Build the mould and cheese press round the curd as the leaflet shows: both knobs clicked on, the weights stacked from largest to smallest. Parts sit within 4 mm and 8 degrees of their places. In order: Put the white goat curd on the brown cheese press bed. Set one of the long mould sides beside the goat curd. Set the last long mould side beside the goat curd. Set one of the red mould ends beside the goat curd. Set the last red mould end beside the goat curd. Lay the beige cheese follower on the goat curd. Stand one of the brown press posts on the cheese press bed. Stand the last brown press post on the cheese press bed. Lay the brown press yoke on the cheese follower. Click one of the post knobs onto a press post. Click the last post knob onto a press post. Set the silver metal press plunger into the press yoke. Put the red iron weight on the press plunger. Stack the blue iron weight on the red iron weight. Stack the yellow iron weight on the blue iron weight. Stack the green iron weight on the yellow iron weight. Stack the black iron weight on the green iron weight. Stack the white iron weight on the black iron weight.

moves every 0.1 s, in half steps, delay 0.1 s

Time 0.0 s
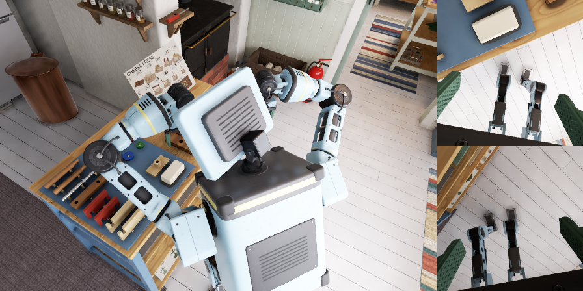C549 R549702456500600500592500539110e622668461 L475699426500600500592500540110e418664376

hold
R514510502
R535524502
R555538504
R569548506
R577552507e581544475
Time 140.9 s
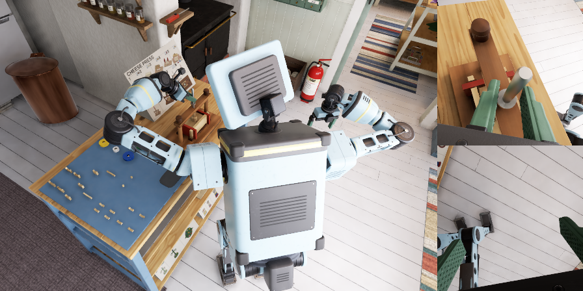C549 R636739487500600500598500520110e696701444 L475711507562570536551499414025e418673414

L466454481
L472468487498498499500
L476488495498492501504
L474508496495488503500
L466520494493484502505
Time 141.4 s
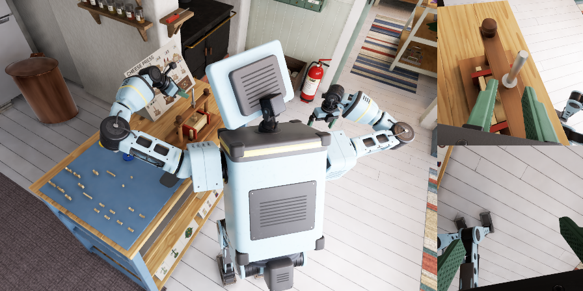C549 R636739487500600500598500520110e696701444 L467705503559571538555498417029e416674409

L452532492493478504500
L438542490490472505506
L431546487488468505500
L428548489488466505506
L428548489488466507500
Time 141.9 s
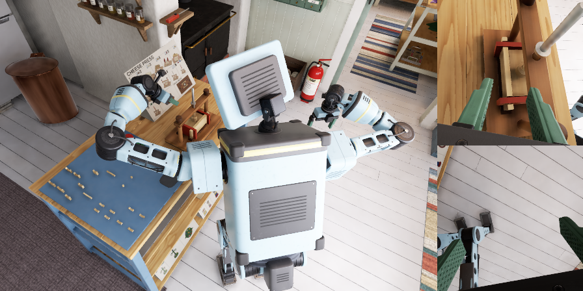C549 R636739487500600500598500520110e696701444 L451716500546577544575493435046e413680400

L427548486488466507506
L426548484488466507500
L427548484488466507505
L427548486488466507500
L427550486486466506506
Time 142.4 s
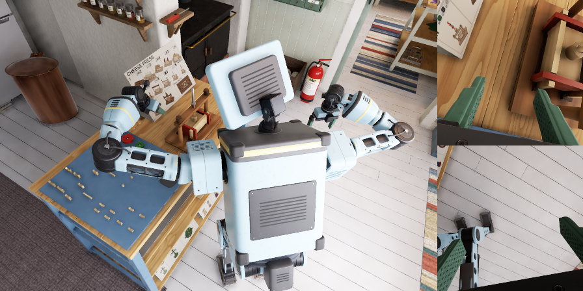C549 R636739487500600500598500520110e697701444 L431730496527584546592491463057e411687394

L425548485488466507500
L426548484488466507506
L427548484488466505500
L427548484488466505506
L427548484488466507500
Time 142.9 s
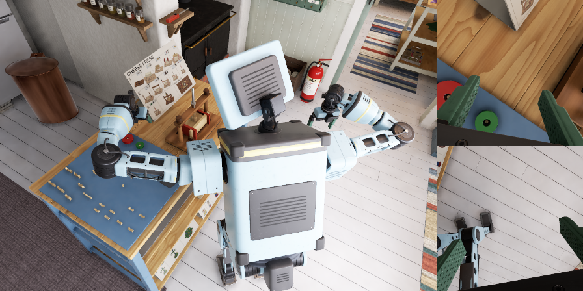C549 R636739487500600500598500520110e696701444 L411743491509591541600492495075e411691392

L430546483488468507504
L436540485490472505500
L443536487490474505500
L455534488491478503500
L467530492494484505503
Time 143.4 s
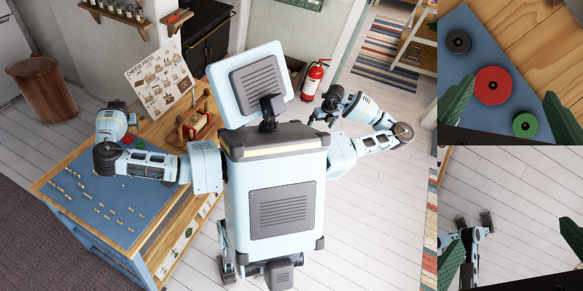C549 R636739487500600500598500520110e696701444 L394755487495595532598497522079e411689395

L478526495497490503500
L490522497
L498512499
hold
hold
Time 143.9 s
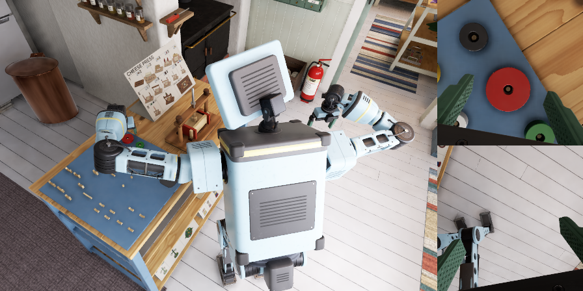C549 R636739487500600500598500520110e696701444 L391759486493595530597499526082e411689396

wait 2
L500516500500498500500
L500532500499498502500
L500536500
L500530500
L498520499
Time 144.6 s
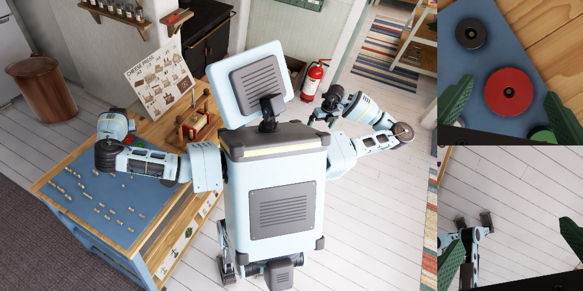C549 R636739487500600500598500520110e696701444 L391765486492595530596500527082e411690398

L500510500
L500504500
hold
hold
L500500500500500500467
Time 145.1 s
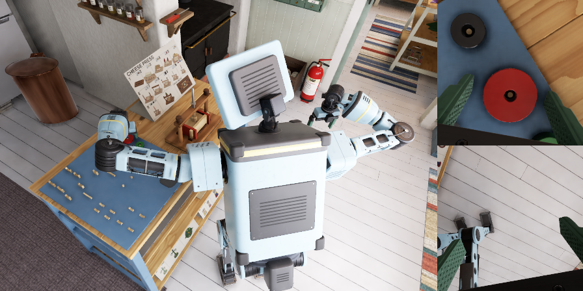C549 R636739487500600500598500520110e696701444 L391767486492595530596500527082e411690399

hold
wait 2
L500500500
hold
L500496500
L500476500
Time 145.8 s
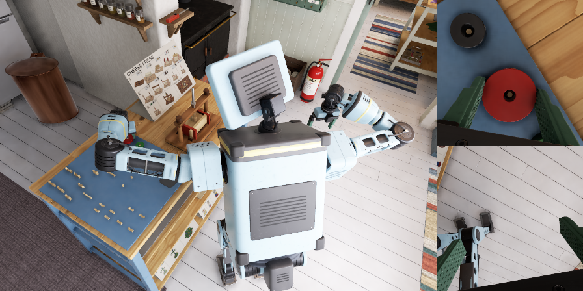C549 R636739487500600500598500520110e696701444 L391767486492595530596500527058e411690399

L502452501
L506426502
L510408503
L517400505
L527400508
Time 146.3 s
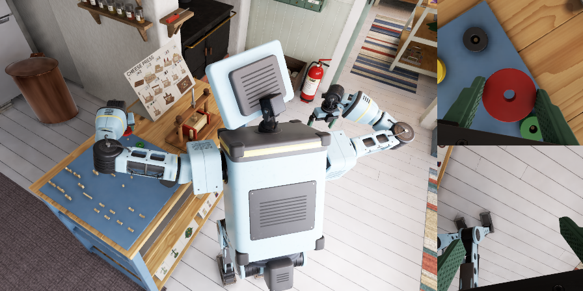C549 R636739487500600500598500520110e696701444 L393748487492595530596500527058e411687395

L537402509
L546406512
L557414513
L564422515
L572428518
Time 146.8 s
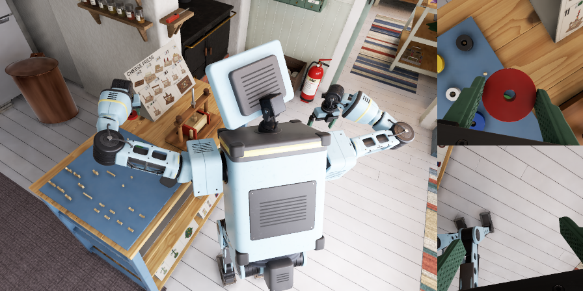C549 R636739487500600500598500520110e696701444 L407723490492595530596500527058e415675397

L580436520
L584444519
L588450521
L589454523
L591456524
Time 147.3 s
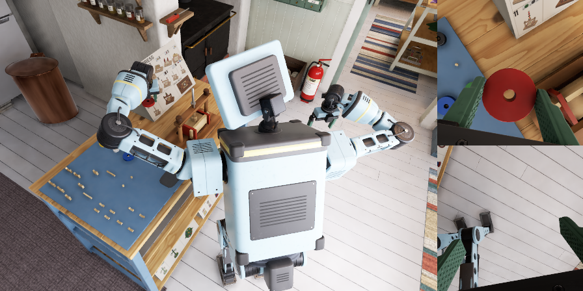C549 R636739487500600500598500520110e696701444 L430708496492595530596500527058e422660404

L594456522501502498500
L592456522
L590456521
L592456522e543466538
L590458521e532484545
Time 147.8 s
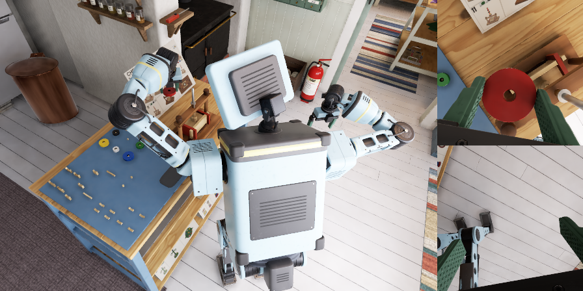C549 R636739487500600500598500520110e696702444 L455696503492595530597499526058e434648414

L583460521e523496549
L574466518e519502548
L562476515e519500539
L548498513e513506531
L535516509e503512526
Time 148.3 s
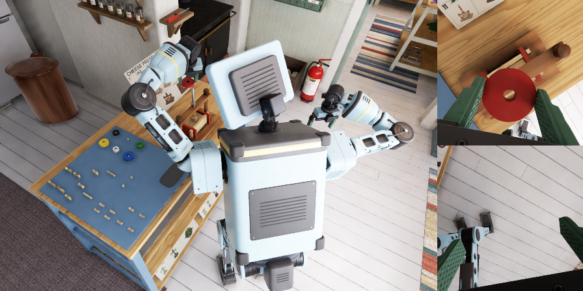C549 R636739487500600500598500520110e696702444 L474689508492595530597499526058e439648426

L520524504e497512516
L506518502
L500510500
hold
hold
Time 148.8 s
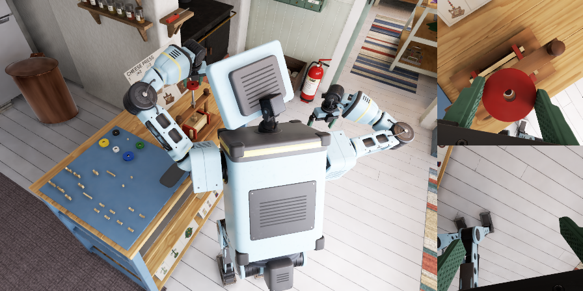C549 R636739487500600500598500520110e696702444 L476694508493595530597499526058e439650428

hold
L500510500
L500520500
L500528500
L501532498
L501542498
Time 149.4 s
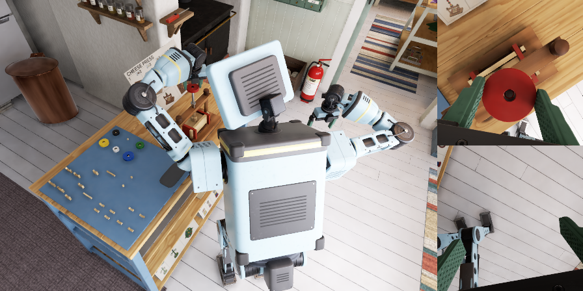C549 R636739487500600500598500520110e696702444 L476700508493595530597499526058e438651428

L501552498
L501560498
L500560500
L500552500
L501542498
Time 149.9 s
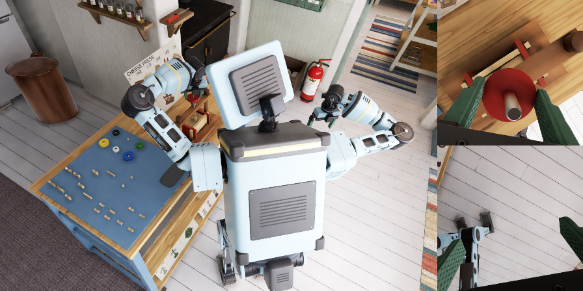C549 R636739487500600500598500520110e696702444 L476715508492595530596499526058e435655430

L501522498
hold
hold
hold
L500500500500500500514
hold
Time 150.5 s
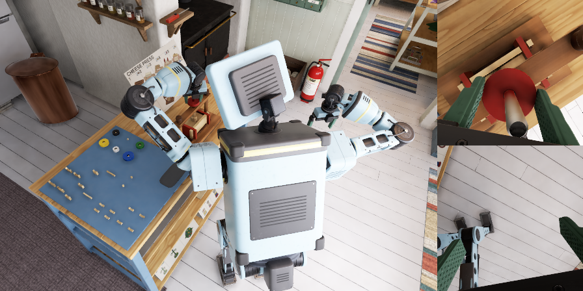C549 R636739487500600500598500520110e696702444 L476718508493595530597499526058e435656431

hold
hold
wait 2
L500474500e499500498
L499444502
L500422500
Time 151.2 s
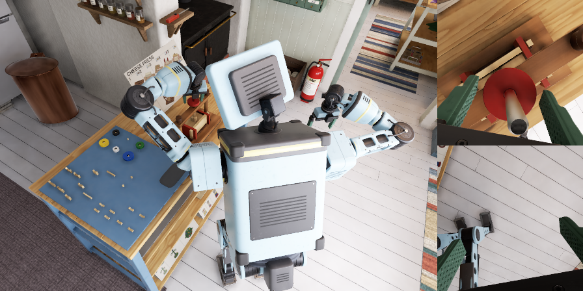C549 R636739487500600500598500520110e696702444 L476714508493595530596499526072e435655430

L499412498
L490412493
L475424486
L454456471
L435492459
